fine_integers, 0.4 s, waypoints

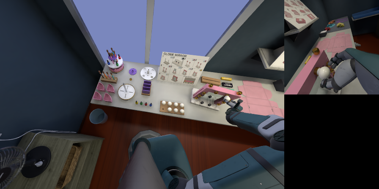R 626 348 240, 22 79 -57, 88 -41 -23, 44, tips 15 17 124, 24 76 125, 7 76 125. Base. Head 80 67. Camera -50 231 913, 7 38 -92, 99 -17 0
62579,34751,24049,-20301,-11255,-8468,4368,1545,1716,12410,2391,7587,12511,681,7580,12483,0,0,0,13982,11694

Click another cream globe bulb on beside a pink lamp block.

56156,32752,22102,-19965,-15987,-7924,4403,1554,1747,12419,2388,7629,12517,682,7588,12479,6,0,-2,13968,11693
